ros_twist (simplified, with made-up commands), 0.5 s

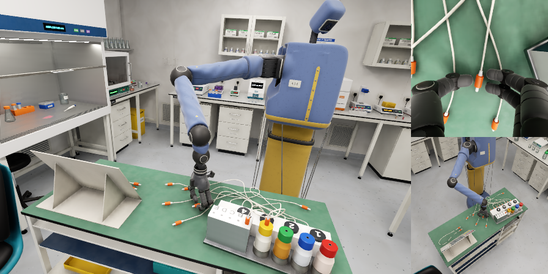R 765 -371 12, 0 1 -100, 54 84 1, 24, tips 0 -24 158, 15 22 160, -15 22 160. Base. Camera 1560 -61 718, -86 -32 -38, -37 93 6

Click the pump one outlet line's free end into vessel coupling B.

twist: {linear: {x: -0.001, y: -0.001, z: -0.019}, angular: {x: 0.00, y: 0.00, z: 0.00}}
gripper: {position: 0.024}
thumb: {thumb_x: 0.000, thumb_y: 0.000, thumb_z: 0.000}
index: {index_x: 0.000, index_y: 0.000, index_z: 0.000}
middle: {middle_x: 0.000, middle_y: 0.000, middle_z: 0.000}
cmd_vel: {linear: {x: 0.000, y: 0.000}, angular: {z: 0.000}}
